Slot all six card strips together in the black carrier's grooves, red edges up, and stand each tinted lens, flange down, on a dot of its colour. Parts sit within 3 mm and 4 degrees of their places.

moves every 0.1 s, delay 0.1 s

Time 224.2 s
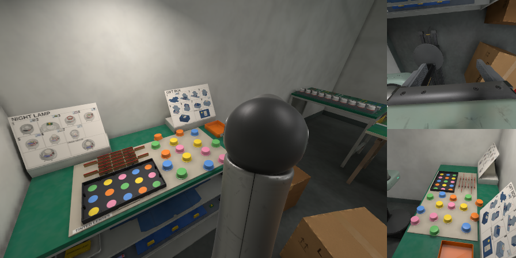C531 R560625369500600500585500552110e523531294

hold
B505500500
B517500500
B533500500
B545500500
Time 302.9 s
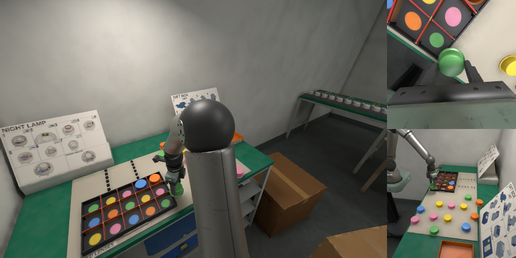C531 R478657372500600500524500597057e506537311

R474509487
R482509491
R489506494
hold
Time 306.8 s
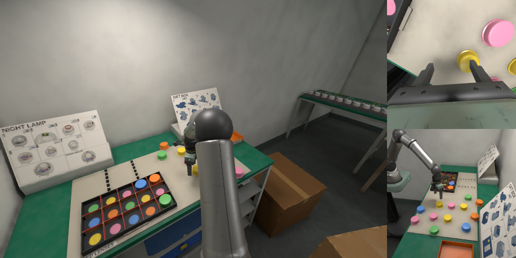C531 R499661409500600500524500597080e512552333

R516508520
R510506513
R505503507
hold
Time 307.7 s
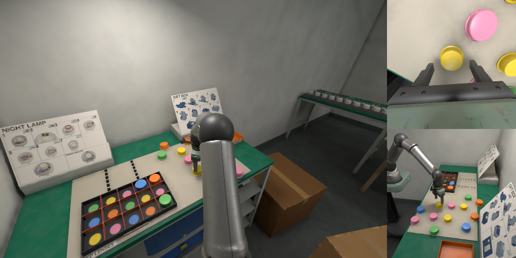C531 R506665417500600500524500597080e515559341

R500513500
R500509500
R500504500
hold
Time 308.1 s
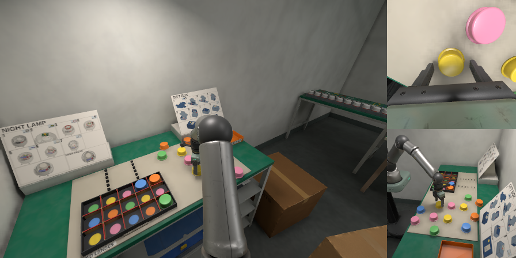C531 R506671417500600500524500597080e515561343

R500500500500500500473
hold
hold
hold
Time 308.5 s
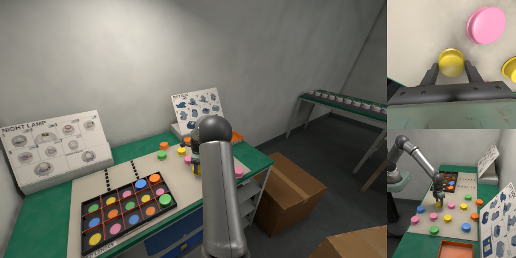C531 R506671418500600500524500597057e515561343

hold
R500500500500500500495
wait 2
R500493500
R499485499
R497475498
R494469495
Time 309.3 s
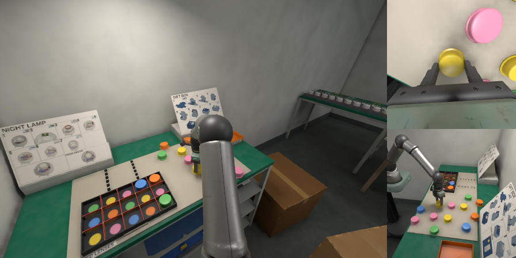C531 R505668417500600500524500597057e515560342

R486475487
R476485479
R467493472
R462498467
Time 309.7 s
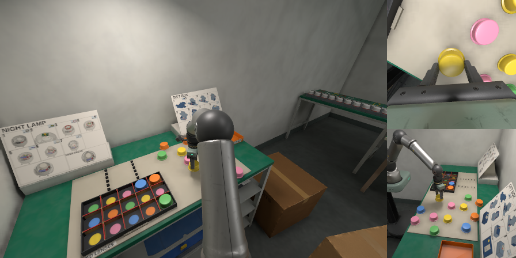C531 R497657410500600500524500597057e511551332

R460500465
R460500465
R461500465
R460500465
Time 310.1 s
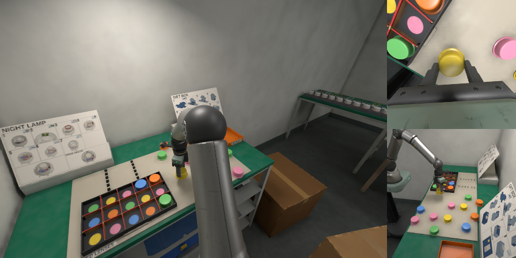C531 R479657395500600500524500597057e504545324

R460500465
R460500466
R460500466
R460500465
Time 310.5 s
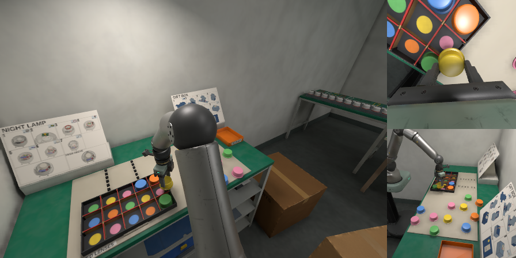C531 R464657381500600500524500597057e499543318

R460500465
R460500465
R460499465
R460500465
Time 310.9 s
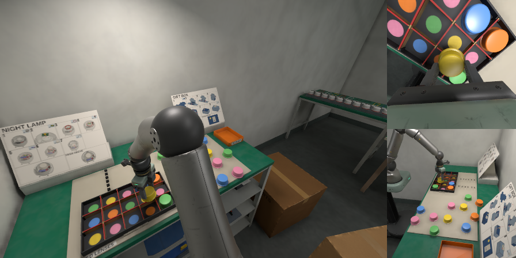C531 R444657363500600500524500597057e490541311

R461500466
R460500466
R460500465
R460500465
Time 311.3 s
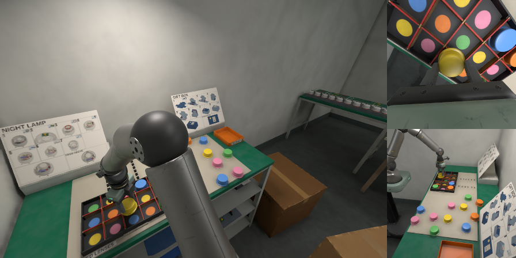C531 R426657348500600500524500597057e482542306

R461500466
R463502468
R469506473
R475509479
